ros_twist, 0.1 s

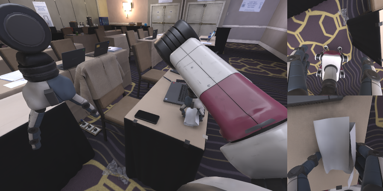R 457 -593 25, -11 -6 -99, -88 -45 13, 68, tips 0 -44 145, 23 42 147, 0 42 147, -23 42 147. L 531 -22 269, 0 0 -100, 0 -100 0, 126, tips 0 76 145, 23 -74 147, 0 -74 147, -23 -74 147. Camera 219 -53 519, 67 -50 -55, -60 -80 0

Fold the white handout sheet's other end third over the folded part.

right_twist: {linear: {x: 0.002, y: 0.001, z: 0.000}, angular: {x: 0.31, y: -0.59, z: 0.01}}
right_gripper: {position: 0.072}
right_thumb: {thumb_x: 0.000, thumb_y: 0.000, thumb_z: 0.000}
right_index: {index_x: 0.000, index_y: 0.000, index_z: 0.000}
right_middle: {middle_x: 0.000, middle_y: 0.000, middle_z: 0.000}
right_ring: {ring_x: 0.000, ring_y: 0.000, ring_z: 0.000}
left_twist: {linear: {x: 0.000, y: 0.002, z: 0.000}, angular: {x: 0.00, y: 0.00, z: 0.00}}
left_gripper: {position: 0.126}
left_thumb: {thumb_x: 0.000, thumb_y: 0.000, thumb_z: 0.000}
left_index: {index_x: 0.000, index_y: 0.000, index_z: 0.000}
left_middle: {middle_x: 0.000, middle_y: 0.000, middle_z: 0.000}
left_ring: {ring_x: 0.000, ring_y: 0.000, ring_z: 0.000}
